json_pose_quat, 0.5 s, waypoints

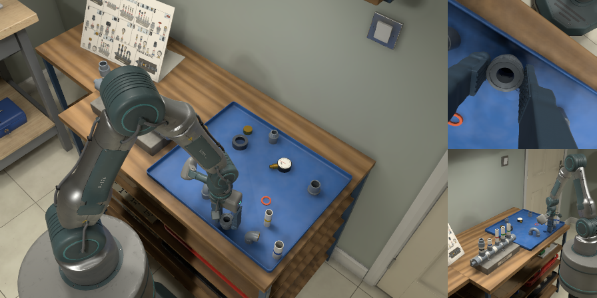R 383 -166 33, 0 -1 -100, -24 97 -1, 42. Base. Camera -138 -607 1209, 48 40 -78, 65 -76 1
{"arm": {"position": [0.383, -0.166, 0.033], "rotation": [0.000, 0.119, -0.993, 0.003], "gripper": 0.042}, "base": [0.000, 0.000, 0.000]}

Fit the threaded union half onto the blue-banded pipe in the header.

{"arm": {"position": [0.384, -0.159, 0.071], "rotation": [0.001, 0.128, -0.992, 0.001], "gripper": 0.032}}
